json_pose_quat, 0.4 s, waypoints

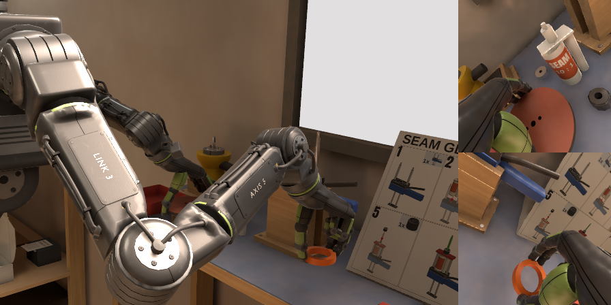R 456 -385 83, 0 -1 -100, 99 -11 0, 50, tips 15 12 124, 24 76 125, 6 78 126, -10 43 56, -22 42 51. L 438 11 44, 5 0 -100, -100 -1 -5, 96, tips 15 21 118, 21 -113 121, 4 -113 122, -13 -108 121, -28 -104 103. Base. Camera -193 -981 465, 58 78 -24, 81 -59 4
{"right": {"position": [0.456, -0.385, 0.083], "rotation": [0.003, 0.746, 0.666, -0.001], "gripper": 0.050, "thumb": [0.015, 0.012, 0.124], "index": [0.024, 0.076, 0.125], "middle": [0.006, 0.078, 0.126], "ring": [-0.010, 0.043, 0.056], "little": [-0.022, 0.042, 0.051]}, "left": {"position": [0.438, 0.011, 0.044], "rotation": [0.017, -0.711, 0.703, -0.015], "gripper": 0.096, "thumb": [0.015, 0.021, 0.118], "index": [0.021, -0.113, 0.121], "middle": [0.004, -0.113, 0.122], "ring": [-0.013, -0.108, 0.121], "little": [-0.028, -0.104, 0.103]}, "base": [0.000, 0.000, 0.000]}

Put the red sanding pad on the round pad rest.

{"right": {"rotation": [0.004, 0.746, 0.666, -0.001], "gripper": 0.035, "thumb": [0.016, 0.026, 0.123], "index": [0.023, 0.069, 0.125], "middle": [0.006, 0.071, 0.124], "ring": [-0.011, 0.043, 0.055]}, "left": {"position": [0.438, 0.011, 0.054], "rotation": [0.017, -0.709, 0.705, -0.014], "thumb": [0.020, 0.027, 0.114], "index": [0.021, -0.120, 0.115], "middle": [0.004, -0.120, 0.117], "ring": [-0.013, -0.115, 0.117], "little": [-0.028, -0.111, 0.097]}}
